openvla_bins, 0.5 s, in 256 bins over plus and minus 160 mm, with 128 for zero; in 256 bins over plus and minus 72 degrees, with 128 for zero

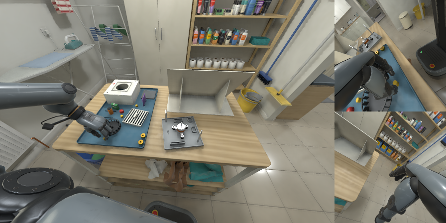R 489 3 193, 0 70 72, 25 -69 68, 96, tips 17 -13 122, 29 106 123, 6 107 125, -18 107 121. L -316 118 544, 0 71 71, -100 -7 6, 25, tips 17 -26 124, 25 -67 125, 6 -68 125, -13 -40 67. Base. Head 15 45. Camera 510, 0 -70 -71

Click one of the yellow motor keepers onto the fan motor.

128 128 128 128 128 128 255 128 128 128 128 128 128 128 128 128 128 128 128 128 139 139 128 128 128 67 128 128 128 128 128 128 128 128 128 128 128 128 128 128 128 128 128
